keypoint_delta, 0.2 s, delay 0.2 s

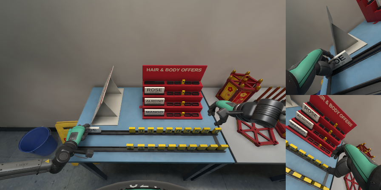R 329 462 296, 0 100 1, 0 -1 100, 35, tips 15 22 124, 23 72 125, 6 72 125, -10 40 66, -21 39 60. L -315 622 304, -5 90 44, 6 44 -90, 0, tips 19 -59 114, 22 -79 127, 6 -36 72, -10 -40 66, -22 -39 60. Base. Head 0 46. Camera 668, 0 72 69, 100 0 0

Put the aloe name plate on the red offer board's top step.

R500500500500500504500500495t500500500m501500500r500500500l500500501 L509471501t501490493i499507499m500501500r500499499l500500500 B500500500
